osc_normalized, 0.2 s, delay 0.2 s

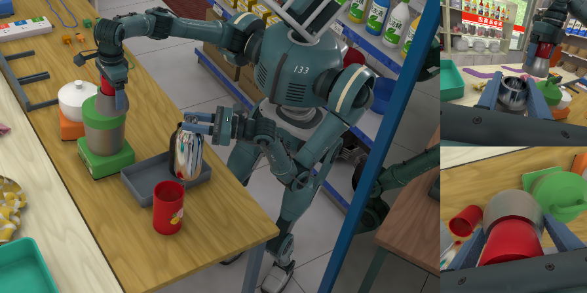R 581 -281 370, 0 0 -100, -33 -95 0, 88. L 538 -38 395, 54 -84 0, -84 -54 0, 35. Base. Camera 1464 684 1384, -62 -41 -67, -62 78 10

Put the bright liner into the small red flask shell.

[0.000, 0.000, 0.000, 0.000, 0.000, 0.000, -0.35, 0.111, -0.045, -0.066, 0.002, 0.002, -0.206, 0.43, 0.000, 0.000, 0.000]
